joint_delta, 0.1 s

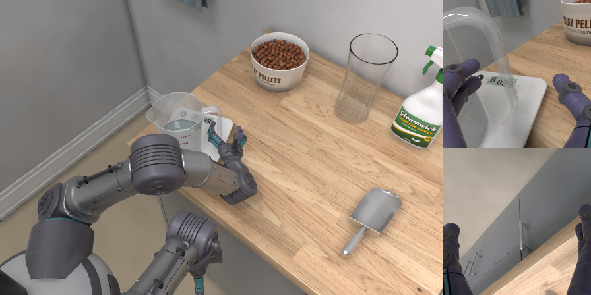R joints 149 -7 56 86 -23 -72 -30, 271 48 122, 0 0 -100, 0 100 0, 83, tips 0 -50 96, 8 49 97, -8 49 97. L joints 132 -2 -11 99 97 76 37, 344 395 106, -8 99 -9, 95 4 -31, 53, tips 0 33 96, 8 -32 97, -8 -32 97. Torso joints 275. Camera 307 -196 838, 2 59 -81, 100 -7 -2

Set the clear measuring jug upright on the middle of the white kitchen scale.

L515462542497545539481515t500509500i500491500m500492500
